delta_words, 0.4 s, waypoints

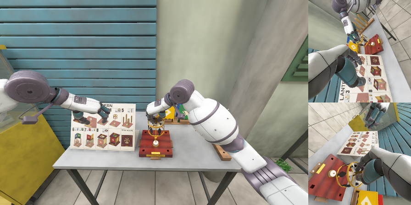R 14 373 480, 7 91 40, -99 1 15, 6, tips 22 45 153, 34 72 154, 9 72 155. L -287 316 400, -14 92 37, -93 0 -36, 50, tips 21 -23 153, 34 -93 155, 9 -94 155. Base. Head 0 29. Camera 587, 0 48 88, 100 0 0

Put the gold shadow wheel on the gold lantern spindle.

R down 4 tipaway 0 close 6t501511497i499495498m499494497 L left 1 open 1t499501500 B500500500
